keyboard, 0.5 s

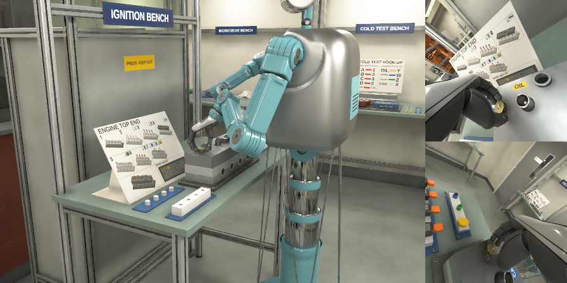R 132 418 1838, 0 100 0, 100 0 6, 29, tips 15 25 124, 24 69 126, 6 69 125. L -45 418 1513, 0 100 -1, 100 0 -1, 29, tips 15 -25 125, 24 -69 125, 7 -69 125. Base. Camera 572, 0 25 97, 100 0 0

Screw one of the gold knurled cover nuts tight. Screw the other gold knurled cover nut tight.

R> x10 thumb 0 3 0 index 0 -8 0 middle 0 -5 0 L> x11 thumb 0 -6 0 index 0 3 0 middle 0 4 0
